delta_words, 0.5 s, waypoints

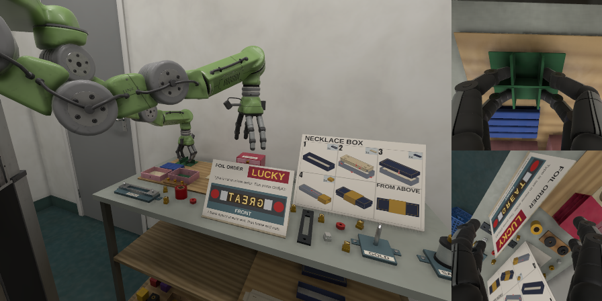R 82 176 724, 0 100 0, -29 0 96, 126, tips 18 -74 147, 18 74 147, -18 74 147, -18 -74 147. L -232 420 1236, 0 100 0, 91 0 -40, 39, tips 18 27 146, 18 -28 146, -18 -28 146, -18 27 146. Base. Camera 456, 0 28 96, 100 -1 0

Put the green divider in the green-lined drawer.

R right 0 tipaway 0 L right 1 up 51 near 40 close 15t500493498i500512497m500511497r500488497 B500500500
